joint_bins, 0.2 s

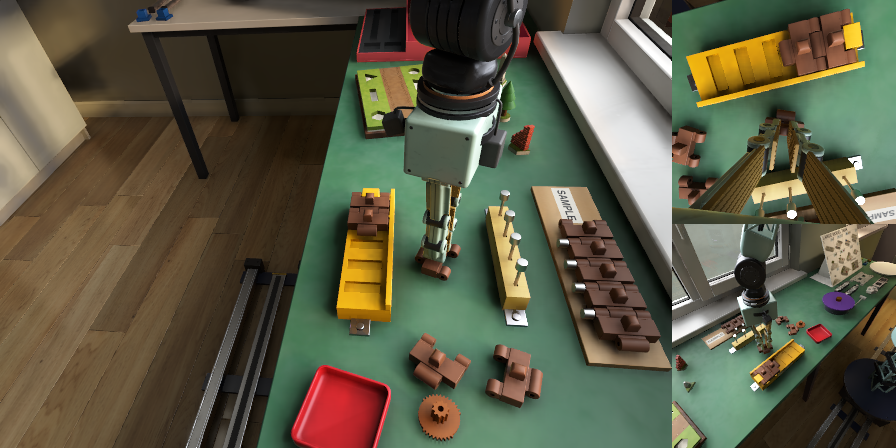R joints -11 56 102 -1 22 72, 798 153 44, 0 -1 -100, 86 50 0, 13. Torso joints 250. Base. Camera 467 -161 527, 32 64 -70, 85 -52 -8

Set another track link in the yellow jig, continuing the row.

128 125 129 128 130 128 1 128 128 128 128
